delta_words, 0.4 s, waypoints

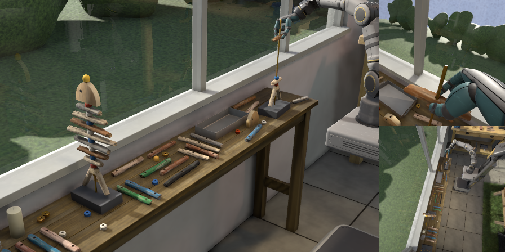R 392 599 2218, -30 85 -44, -83 0 56, 9, tips 13 24 104, 14 53 106, 6 37 53. Base. Camera 957, 0 42 91, 100 0 0

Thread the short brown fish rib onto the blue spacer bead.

R down 108 away 1 tipaway 0 close 9t501512497i501488496m500500500 B500500500
